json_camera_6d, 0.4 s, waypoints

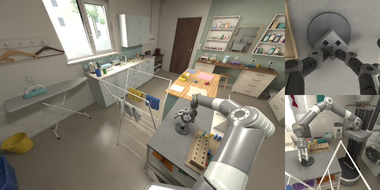R 421 251 933, -6 78 62, -79 -42 45, 10, tips 0 -19 176, 30 95 176, 0 15 178, -30 100 175. Base. Camera 1739, 0 -81 -58
{"arm": {"position": [0.421, 0.251, 0.933], "rotation": [-0.615, 0.458, -0.642, -0.786, -0.422, 0.452], "gripper": 0.010, "thumb": [0.000, -0.019, 0.176], "index": [0.030, 0.095, 0.176], "middle": [0.000, 0.015, 0.178], "ring": [-0.030, 0.100, 0.175]}, "base": [0.000, 0.000, 0.000]}

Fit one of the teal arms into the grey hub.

{"arm": {"position": [0.421, 0.250, 0.933], "rotation": [-0.608, 0.462, -0.645, -0.791, -0.418, 0.447], "gripper": 0.021, "thumb": [0.000, -0.024, 0.176], "index": [0.030, 0.113, 0.166], "middle": [0.000, 0.021, 0.178], "ring": [-0.030, 0.115, 0.165]}, "base": [0.000, 0.000, 0.000]}
